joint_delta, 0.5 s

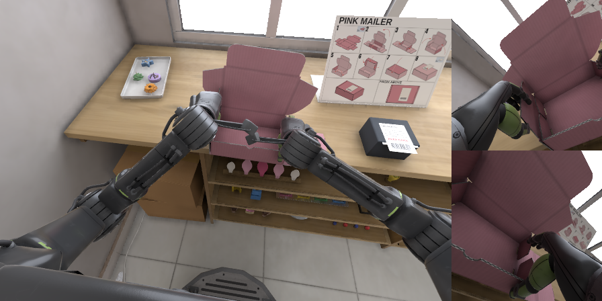R joints 44 29 -62 109 4 -84 67, 530 -105 862, 27 -4 -96, 96 -8 27, 96, tips 16 -10 123, 21 106 124, 4 107 125, -12 107 122, -28 103 103. L joints 33 18 -41 120 -7 -92 45, 517 104 943, 37 5 -93, -93 -5 -37, 32, tips 2 -22 123, 23 -68 125, 4 -69 125, -12 -70 122, -28 -72 109. Torso joints 408. Base. Head 8 53. Camera 91 11 1369, 60 8 -80, 14 -99 0

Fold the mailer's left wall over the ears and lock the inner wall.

R499498500482533508488490t499502500i500500500m503480503r500500499l500501499 L559531565410829531300528t513514502i500483500m499484500r500488500l500486500 B500500500 E500499
